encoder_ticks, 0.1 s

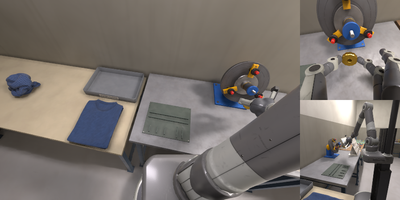R joints 61 12 0 133 79 33 -33, 425 -383 1085, 65 -19 -74, -38 -92 -10, 43, tips 0 -35 176, 30 95 176, 0 31 178, -30 95 176. Torso joints 834. Base. Head 0 54. Camera 14 156 1694, 59 0 -81, 0 -100 0
2739,2189,2046,3560,2946,2424,1670,43,0,-35,176,30,95,176,0,31,178,-30,95,176,834,0,0,2048,2047,2661

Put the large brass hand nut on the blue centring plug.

2755,2168,2050,3573,3021,2449,1400,28,0,-23,173,30,95,176,0,9,172,-30,95,176,834,0,0,2048,2047,2661
